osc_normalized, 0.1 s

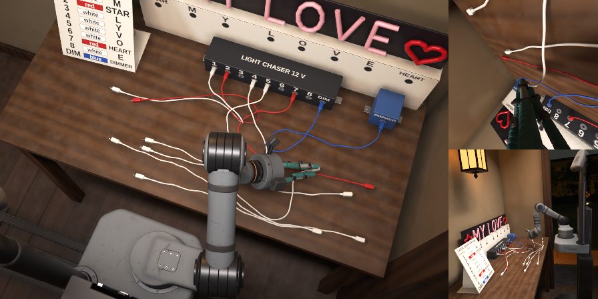R 477 -288 84, 50 -71 -50, -28 41 -87, 16. Base. Camera -74 -238 1522, 34 14 -93, 35 -94 -1

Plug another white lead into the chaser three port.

[0.072, 0.138, 0.001, 0.003, 0.002, 0.115, 0.87, 0.000, 0.000, 0.000]
